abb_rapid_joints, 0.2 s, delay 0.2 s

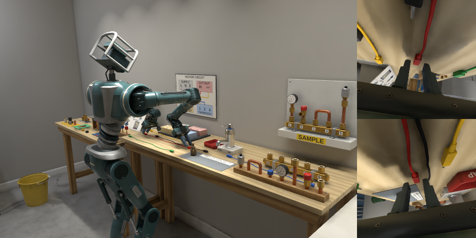R joints 91 24 -124 105 -104 100 -5, 392 -234 30, 1 -68 -73, 100 -1 2, 26. L joints 88 27 -121 103 -108 102 -12, 406 247 26, 2 68 -74, -100 3 1, 25. Torso joints 429. Base. Camera -826 -1535 594, 64 73 -22, 74 -67 -4
T_ROB_R: MoveAbsJ [91.1,23.8,-124.4,104.8,-103.8,99.6,-5.0], vmax, fine, tool0;
T_ROB_R: g_MoveTo 26.3;
T_ROB_L: MoveAbsJ [88.0,27.1,-120.7,102.8,-108.5,101.6,-11.5], vmax, fine, tool0;
T_ROB_L: g_MoveTo 25.4;
Set_torso [428.7];
Set_base [0.0,0.0,0.0];

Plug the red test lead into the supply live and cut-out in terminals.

T_ROB_R: MoveAbsJ [89.5,23.3,-125.1,103.4,-105.0,98.5,-4.8], vmax, fine, tool0;
T_ROB_R: g_MoveTo 19.4;
T_ROB_L: MoveAbsJ [86.6,25.6,-121.0,101.3,-108.9,101.3,-11.0], vmax, fine, tool0;
T_ROB_L: g_MoveTo 21.4;
Set_base [0.1,0.2,0.0];
